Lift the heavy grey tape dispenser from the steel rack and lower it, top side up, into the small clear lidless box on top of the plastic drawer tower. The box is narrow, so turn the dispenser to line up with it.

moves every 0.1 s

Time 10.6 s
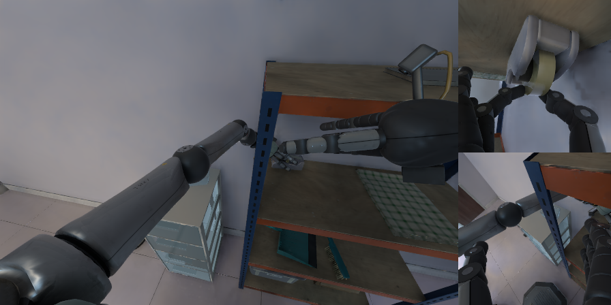C538 R536539308436550559576527560126t500425645i523574647m500574647r477574647e640544245 L568626407582555515481501598014t500513643i523415642m500481645r477414642e474571328

L498486495m500540477r500500499
L497482493500500501500t500475486i500502501r500500499
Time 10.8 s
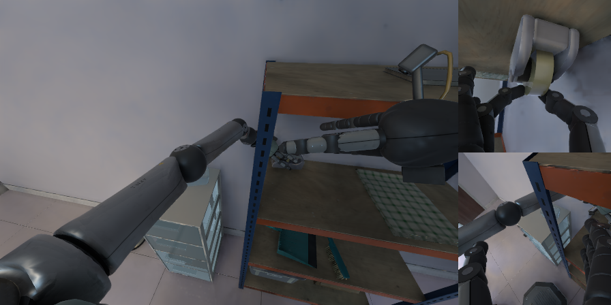C538 R536539308436550559576527560126t500425645i523574647m500574647r477574647e640544245 L568624406582555515482500598014t500512643i523417644m500481645r477416643e471571329

L498476489500502502500r500501500
L500474485501503502500r500505502
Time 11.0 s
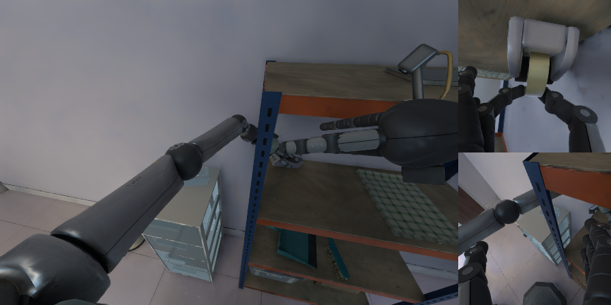C538 R536539308436550559576527560126t500425645i523574647m500574647r477574647e640544244 L568620405581557514483500599012t500512643i523418644m500481646r477416642e469570330

L500479485501503502500
L499487487501503502500t500477487i500501500r500505502
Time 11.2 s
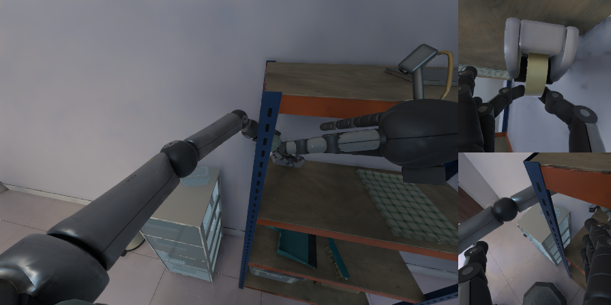C538 R536539308436550559576527560126t500425645i523574647m500574647r477574647e640544244 L569616402580558513485499599012t500512643i523418644m500481645r477419644e466569331

L498492492
L498496496500501500500
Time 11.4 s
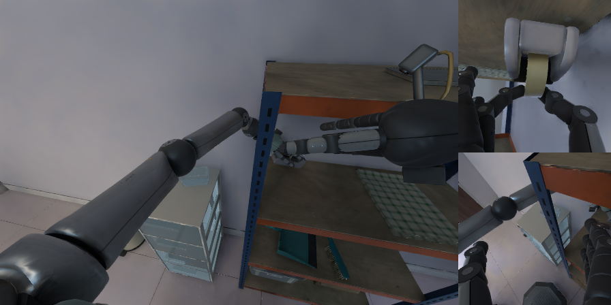C538 R536539308436550559576527560126t500425645i523574647m500574647r477574647e640544245 L569614400580559512486498599012t500512643i523419644m500482645r477421644e465568331

Li500503501r500501501
hold
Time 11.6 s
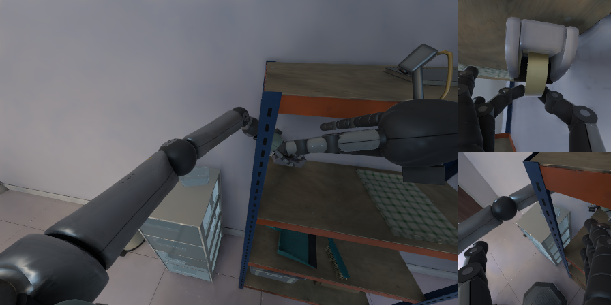C538 R536539308436550559576527560126t500425645i523574647m500574647r477574647e640544244 L569614401580559512487498599012t500512643i523420644m500482645r477422645e466568331

hold
hold
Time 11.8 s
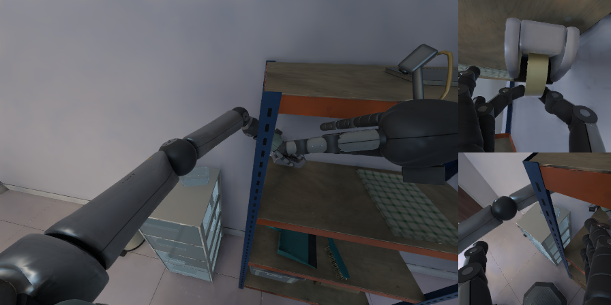C538 R536539308436550559576527560126t500425645i523574647m500574647r477574647e640544244 L569614400580559512487498599012t500512643i523422645m500482645r477422645e466568331

L497497496
L497497495
